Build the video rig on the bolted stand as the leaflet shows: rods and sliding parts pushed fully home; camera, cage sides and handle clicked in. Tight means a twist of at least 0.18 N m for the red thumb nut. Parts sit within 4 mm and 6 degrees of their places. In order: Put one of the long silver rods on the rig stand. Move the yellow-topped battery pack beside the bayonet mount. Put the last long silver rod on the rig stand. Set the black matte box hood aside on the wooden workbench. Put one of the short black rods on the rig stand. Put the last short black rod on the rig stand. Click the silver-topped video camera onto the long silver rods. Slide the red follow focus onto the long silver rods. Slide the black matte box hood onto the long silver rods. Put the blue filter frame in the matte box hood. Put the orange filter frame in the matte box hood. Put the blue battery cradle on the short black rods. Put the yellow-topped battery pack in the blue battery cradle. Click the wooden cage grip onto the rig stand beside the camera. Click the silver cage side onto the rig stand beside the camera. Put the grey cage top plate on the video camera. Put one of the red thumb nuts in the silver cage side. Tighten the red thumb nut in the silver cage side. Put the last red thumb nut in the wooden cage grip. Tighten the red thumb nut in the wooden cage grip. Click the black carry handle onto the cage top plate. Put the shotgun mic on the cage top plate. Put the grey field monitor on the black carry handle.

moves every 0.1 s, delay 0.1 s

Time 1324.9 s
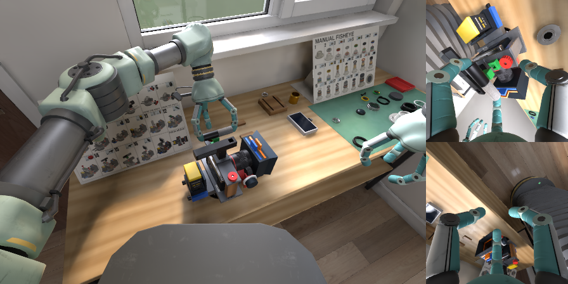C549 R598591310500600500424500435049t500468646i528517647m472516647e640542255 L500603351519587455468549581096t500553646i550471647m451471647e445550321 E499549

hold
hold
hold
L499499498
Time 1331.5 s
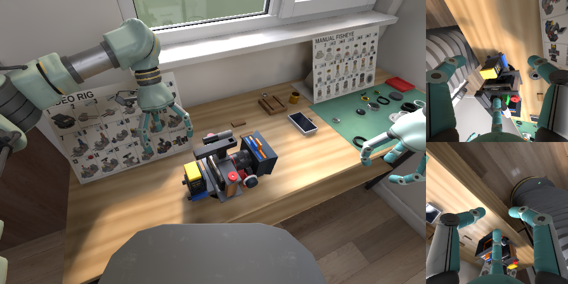C549 R598591310500600500424500435049t500468646i528517647m472516647e641542255 L463599339513594470450532580119t500567646i558466647m442466647e402551311 E499549

L444504471506492505500
L444504471507492505500
L444504471507492505500
L445505471507493505500
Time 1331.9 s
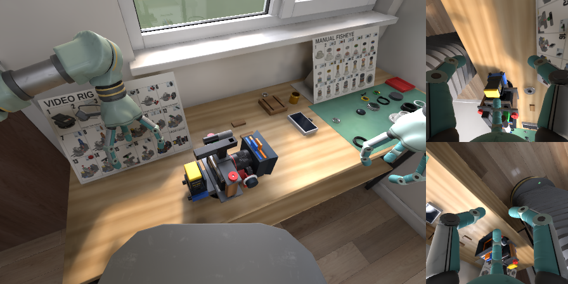C549 R598591310500600500424500435049t500468646i528517647m472516647e641542255 L443601330510597479440523577119t500567646i558466647m442466647e383551298 E499549

L445505471507493505500
L445505471507492505500
L444505471507492504500
L445505471507492504500
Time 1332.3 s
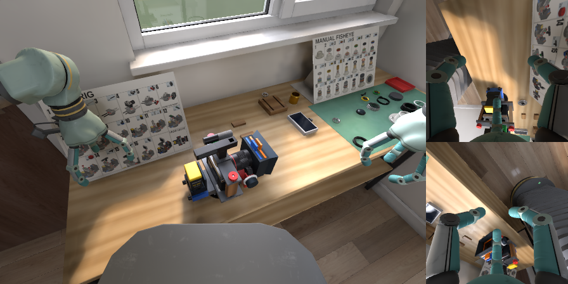C549 R598591310500600500424500435049t500468646i528517647m472516647e641542255 L424603320505599489432512573119t500567646i558466647m442466647e368551280 E499549

L446504472507492504500
L452504475506493503500
L460503479505494503500
L474502486
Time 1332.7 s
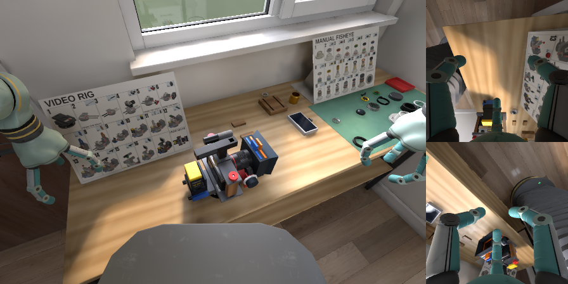C549 R598590311500600500424500435049t500468646i528517647m472516647e641542256 L405605311502600497425503566119t500567646i558466647m442466647e358551260 E499549

L488500493502498501500
L497499498
hold
hold
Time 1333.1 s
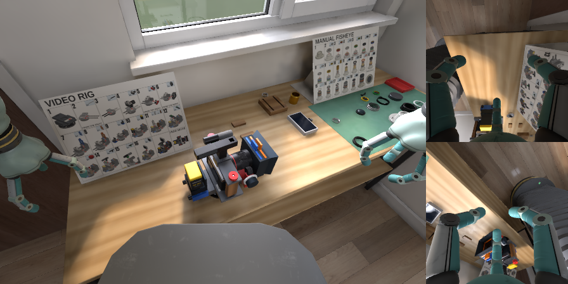C549 R598590311500600500424500435049t500468646i528517647m472516647e641542256 L398606308500600500423500564119t500567646i558466647m442466647e356550252 E499549

hold
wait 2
L501499501
hold
hold
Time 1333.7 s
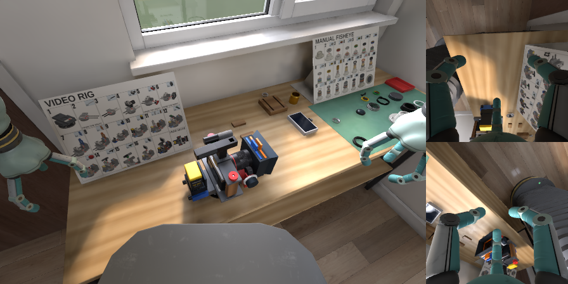C549 R598590311500600500424500435049t500468646i528517647m472516647e641542256 L398606309500600500423500564119t500567646i558466647m442466647e356550252 E499549

hold
hold
B502498505
B506494517
B512488534
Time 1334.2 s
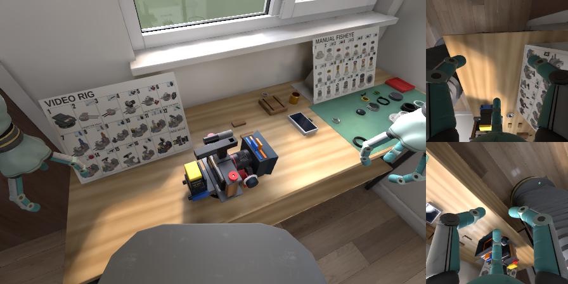C549 R598590311500600500424500435049t500468646i528517647m472516647e641542256 L399606309500600501423500564119t500567646i558466647m442466647e356551253 E499549

L502499501 B518482549
B523478560
B526476567
B526476569
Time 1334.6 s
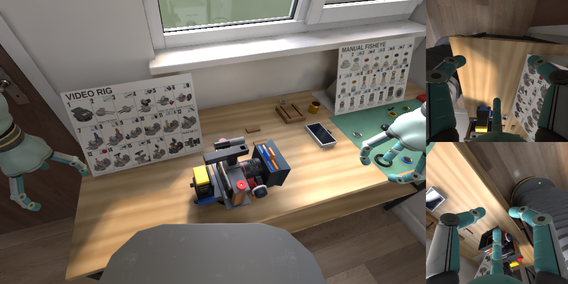C549 R598590311500600500424500435049t500468646i528517647m472516647e641542257 L399606309500600501423500564119t500567646i558466647m442466647e357551254 E499549

B524477566
B521480557
B517484545
B511490529
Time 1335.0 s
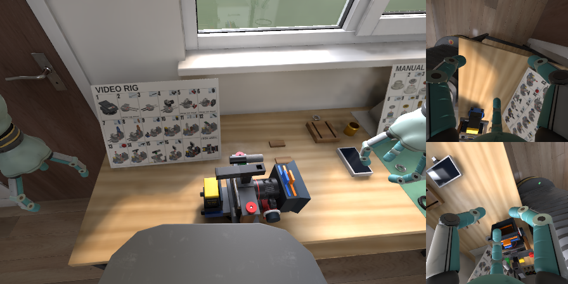C549 R598591311500600500424500435049t500468646i528517647m472516647e640542255 L398606308500600500423500564119t500567646i558466647m442466647e355550252 E499549

B504496513
hold
hold
hold
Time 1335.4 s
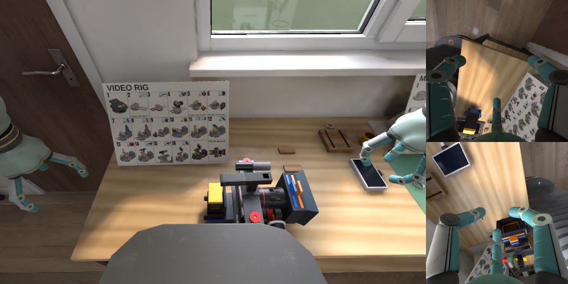C549 R598591310500600500424500435049t500468646i528517647m472516647e641542255 L398606308500600500423500564119t500567646i558466647m442466647e355550251 E499549

hold
hold
hold
hold
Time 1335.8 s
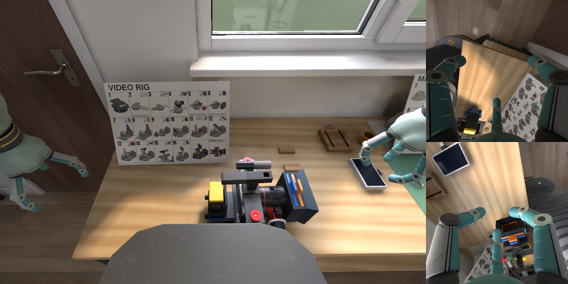C549 R598591311500600500424500435049t500468646i528517647m472516647e641542256 L399606309500600500423500564119t500567646i558466647m442466647e356551252 E499549

hold
R488497508496494497500t500504500i497498500m504498500
R476498519492488494500t500511500i490494500m511494500
R463505531487480491500t500511500i490494500m511494500
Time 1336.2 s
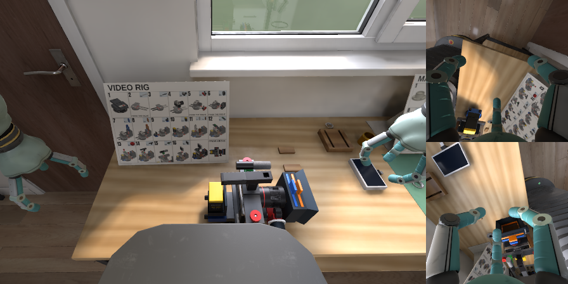C549 R597590311501600499425500434047t500469646i528516647m473516647e640542258 L399606309500600501423500564119t500567646i558466647m442466647e356551253 E499549

R456515536483475490500t500512500i489494500m511493500
R454528537480473491500t500511500i489493500m510494500
R456536535479473491500t500509496i488493494m513493493
R459542532479474493500t500502500i497498499m503498499
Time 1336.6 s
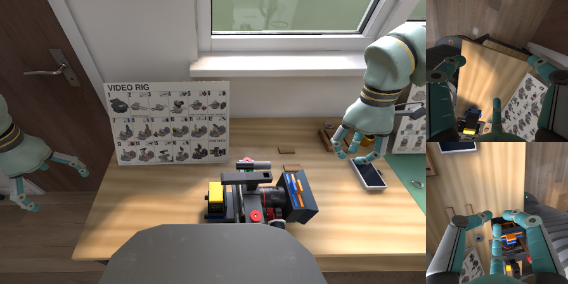C549 R584595323514597482445493417018t500484647i515509647m485509647e626537284 L399606309500600500423500564119t500567646i558466647m442466647e356551252 E499549

R460544531478474494500t500505498i492495496m508495496
R464548529477475496500t500517491i480488486m520488486
R467552526476476497500t500500501i500500501m500500501
R472554523476477499500t500503499i496498498m504498498
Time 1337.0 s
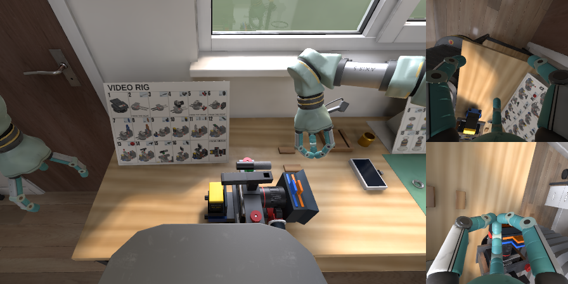C549 R570610334531588463472471409000t500492644i506503643m494503643e601540308 L399606308500600501423500564119t500567646i558466647m442466647e356550252 E499549

R476554520476479499500t500496503i504503504m495504504
R480549517478482500500t500501500i499500500m501500500
R483542513481485501500t500498502i503502503m496503503
R489528509488490501500
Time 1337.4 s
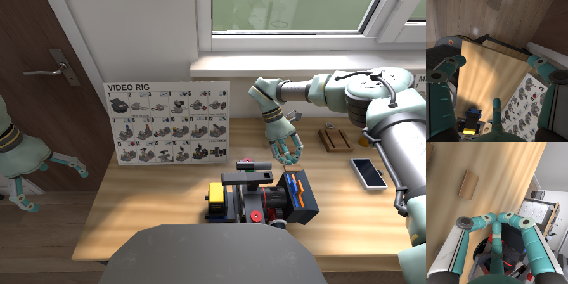C549 R561629341544573447493444417003t500489646i508504645m492504645e572553320 L399606308500600500423500564119t500567646i558466647m442466647e356550251 E499549

Rt500498501m497502501
R500502501499498500500i501501500
hold
hold
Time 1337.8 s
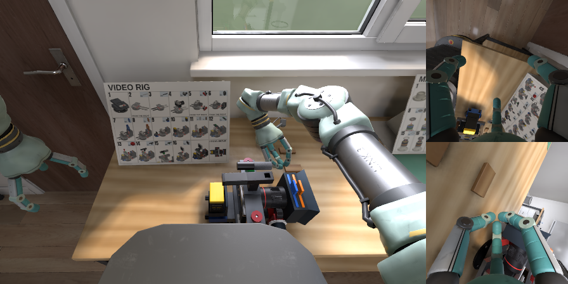C549 R559636343548567443501435424007t500488647i510505647m490506646e558562321 L399606308500600500423500564119t500567646i558466647m442466647e357550251 E499549

R501499498
hold
hold
hold
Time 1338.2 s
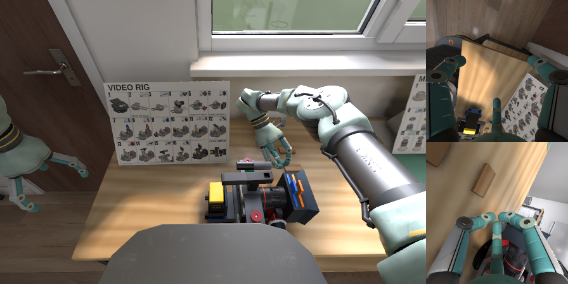C549 R559637343549567444501435424008t500488647i510506646m489506646e557562321 L399606308500600500423500564119t500567646i558466647m442466647e357550252 E499549

Rt500498500i501501500m487507500
Rm486508501
Rt500499500m476514506
Rm475515504
Rm475515502
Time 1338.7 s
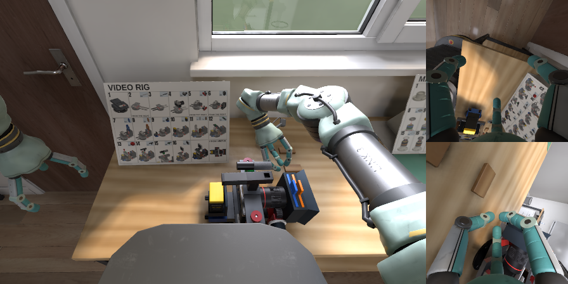C549 R559637343549567444501435424021t500486647i511506646m475514648e558562321 L399606308500600500423500564119t500567646i558466647m442466647e356550252 E499549

Rm479512498
Rm480511496
Rm486508496
Rm491505497
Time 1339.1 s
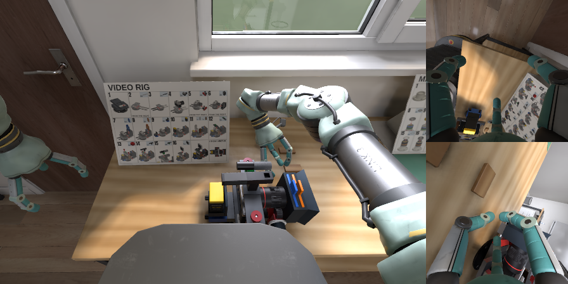C549 R559636343549567444501435424042t500486647i511507646m448530650e558562321 L399606308500600500423500564119t500567646i558466647m442466647e356550252 E499549

hold
hold
R501504493
R502509487
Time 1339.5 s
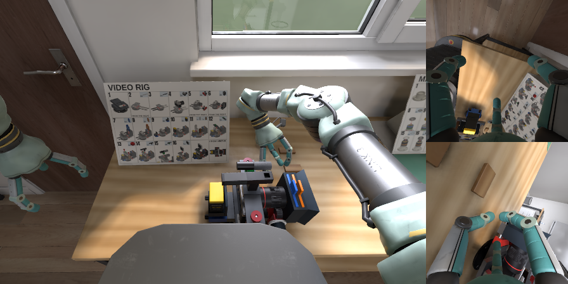C549 R559636343549567444501435424049t500486647i511507646m439535647e558562321 L399606308500600500423500564119t500567646i558466647m442466647e356550252 E499549

R503514482
R503514481
R502512482
R501508485
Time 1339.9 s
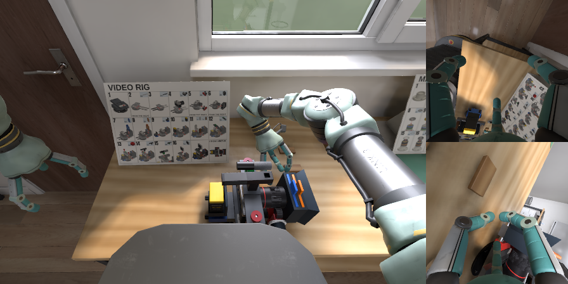C549 R559641339549567444501435424049t500486647i511507646m439535647e562564320 L399606308500600500423500564119t500567646i558466647m442466647e356550252 E499549

R501504490
hold
hold
hold
